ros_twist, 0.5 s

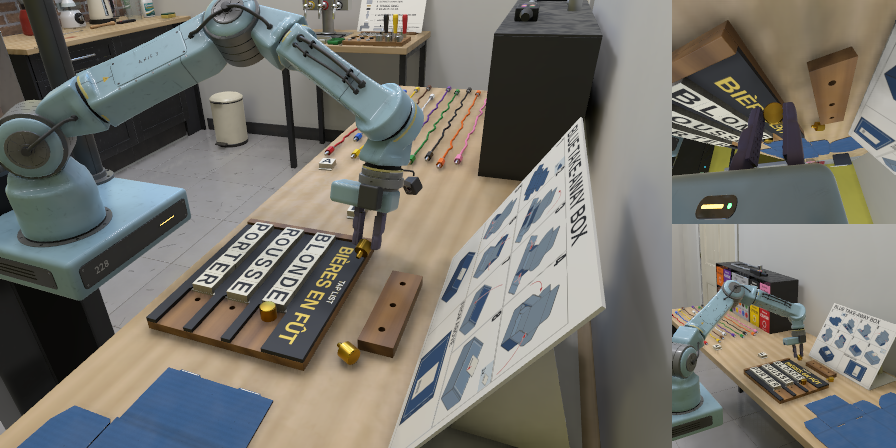R 662 74 67, -4 -29 -96, 99 -14 0, 22. Base. Camera 869 -551 473, -35 80 -49, 93 38 -4

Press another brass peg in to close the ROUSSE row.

twist: {linear: {x: -0.082, y: -0.111, z: 0.007}, angular: {x: 0.69, y: -0.08, z: 0.08}}
gripper: {position: 0.000}
cmd_vel: {linear: {x: 0.000, y: 0.000}, angular: {z: 0.000}}
